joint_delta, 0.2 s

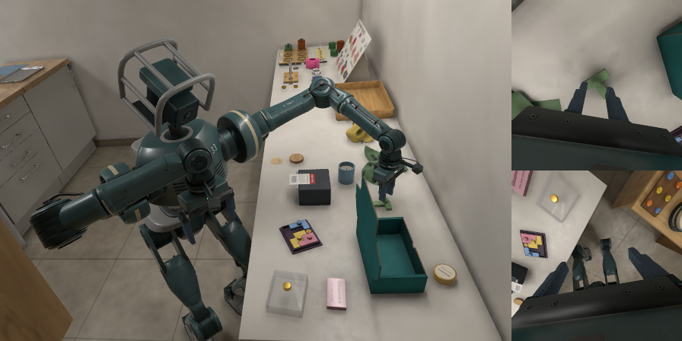R joints 125 34 -90 108 -56 99 -103, 352 -103 244, 0 0 -100, 0 -100 0, 110. L joints -47 116 32 83 110 -74 9, 463 488 48, 1 1 -100, 4 -100 -1, 34. Torso joints 266. Base. Camera 952 -368 851, -67 46 -58, 63 77 -11

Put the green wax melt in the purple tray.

L490502499498501511505500 B500500500
